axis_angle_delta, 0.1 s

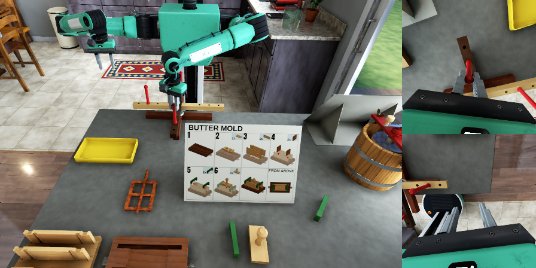R 404 -385 284, 0 0 -100, 15 -99 0, 46. L 587 -52 186, 0 0 -100, -45 -89 0, 18. Base. Camera 1465 60 787, -76 1 -65, -1 100 2

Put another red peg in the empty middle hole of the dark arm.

right position: 0.0 0.0 0.0; rotation: -0.95 -0.31 -0.09 0.1
left position: 0.1 0.0 -0.4; gripper: 1.6
base: 0.0 0.0 0.0
